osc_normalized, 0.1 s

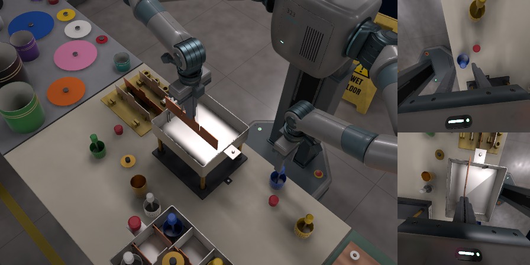R 558 -85 1099, 0 0 -100, -100 1 0, 2. L 404 200 953, 0 0 -100, 100 0 0, 50. Base. Camera 1089 481 2111, -40 -40 -82, -71 70 1

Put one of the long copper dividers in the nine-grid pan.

[0.000, 0.000, 0.000, 0.000, 0.000, 0.000, 1.00, 0.000, 0.000, 0.000, 0.000, 0.000, 0.000, 0.22, 0.000, 0.000, 0.000]
